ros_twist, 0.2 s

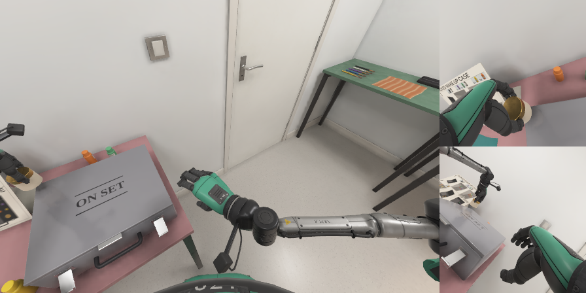R 334 64 175, 43 50 -75, 48 57 66, 64, tips 15 7 124, 21 87 125, 4 87 125, -12 88 122, -27 89 109. L 421 591 181, 2 1 -100, -64 -77 -2, 49, tips 16 -15 124, 24 -78 125, 6 -79 125, -10 -43 56, -22 -42 51. Base. Head -3 44. Camera 96 -4 610, 69 -4 -72, -5 -100 0

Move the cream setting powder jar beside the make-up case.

right_twist: {linear: {x: 0.000, y: 0.000, z: 0.000}, angular: {x: 0.00, y: 0.00, z: 0.00}}
right_gripper: {position: 0.065}
right_thumb: {thumb_x: 0.000, thumb_y: 0.000, thumb_z: 0.000}
right_index: {index_x: 0.000, index_y: 0.000, index_z: 0.000}
right_middle: {middle_x: 0.000, middle_y: 0.000, middle_z: 0.000}
right_ring: {ring_x: 0.000, ring_y: 0.000, ring_z: 0.000}
right_little: {little_x: 0.000, little_y: 0.000, little_z: 0.000}
left_twist: {linear: {x: -0.227, y: 0.041, z: -0.008}, angular: {x: -0.02, y: 0.01, z: -0.32}}
left_gripper: {position: 0.033}
left_thumb: {thumb_x: 0.000, thumb_y: 0.000, thumb_z: 0.000}
left_index: {index_x: 0.000, index_y: 0.000, index_z: 0.000}
left_middle: {middle_x: 0.000, middle_y: 0.000, middle_z: 0.000}
left_ring: {ring_x: 0.000, ring_y: 0.000, ring_z: 0.000}
left_little: {little_x: 0.000, little_y: 0.000, little_z: 0.000}
cmd_vel: {linear: {x: 0.000, y: 0.000}, angular: {z: 0.00}}
head: {pan: 0.00, tilt: 0.00}
